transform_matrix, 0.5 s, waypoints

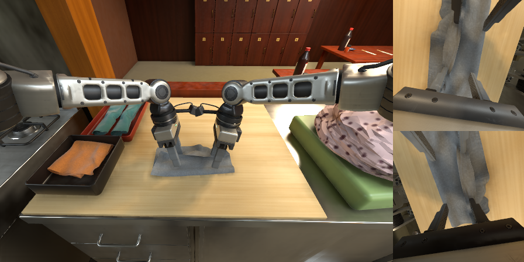R 464 -58 22, -20 21 -96, 98 -3 -21, 50. L 471 58 22, -21 -22 -95, -98 3 21, 50. Base. Head 0 40. Camera 125 0 415, 77 0 -64, 0 -100 0
right matrix: 0.073 0.977 -0.201 0.464 0.977 -0.029 0.213 -0.058 0.202 -0.211 -0.956 0.022; gripper: 0.050
left matrix: 0.016 -0.977 -0.212 0.471 -0.975 0.031 -0.220 0.058 0.221 0.210 -0.952 0.022; gripper: 0.050
base: 0.000 0.000 0.000
head: -0.001 0.697

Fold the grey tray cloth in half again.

right matrix: 0.036 0.999 -0.032 0.462 0.977 -0.028 0.210 -0.058 0.209 -0.039 -0.977 0.015
left matrix: -0.022 -0.999 -0.040 0.468 -0.975 0.030 -0.220 0.058 0.221 0.034 -0.975 0.015; gripper: 0.051
